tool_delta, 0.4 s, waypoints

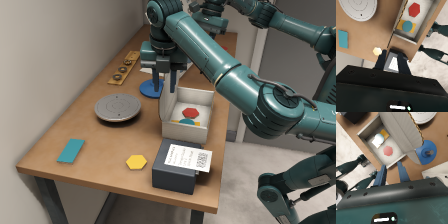R 112 393 873, -22 95 -22, -79 -4 61, 30. L -4 387 641, 0 99 15, 100 1 -9, 30. Base. Camera 609, 1 59 81, 100 -1 0

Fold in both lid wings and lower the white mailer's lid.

R493546490509482470500 L520484501497493517500 B500500500
